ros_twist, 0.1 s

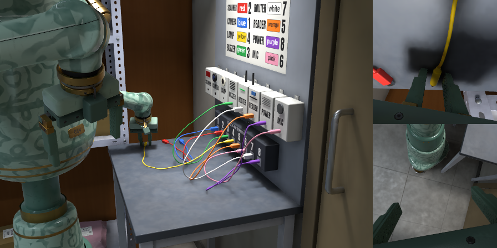R 357 -233 1165, -24 26 -93, 39 91 16, 110. L -3 600 835, -16 34 -93, -92 -40 1, 25. Base. Camera 766 -740 1394, -38 88 -30, 92 39 -2

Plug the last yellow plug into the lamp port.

right_twist: {linear: {x: 0.000, y: 0.000, z: 0.000}, angular: {x: 0.00, y: 0.00, z: 0.00}}
right_gripper: {position: 0.110}
left_twist: {linear: {x: 0.000, y: 0.000, z: 0.000}, angular: {x: 0.00, y: 0.00, z: 0.00}}
left_gripper: {position: 0.000}
cmd_vel: {linear: {x: 0.000, y: 0.000}, angular: {z: 0.00}}
